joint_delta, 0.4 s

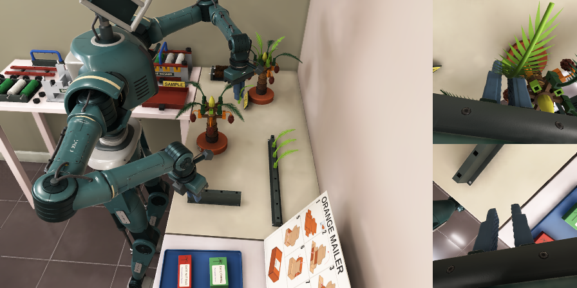R joints 93 91 -106 135 -97 67 -11, 317 -303 1012, 14 20 -97, 82 -57 0, 19. L joints 102 37 -99 106 98 -84 23, 442 124 1099, 4 -3 -100, -71 -70 -1, 10. Torso joints 496. Base. Camera 429 -978 1823, -5 75 -66, 100 7 0

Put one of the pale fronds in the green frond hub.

R500501500500500500500500 L517502516541526492370490 B500500500
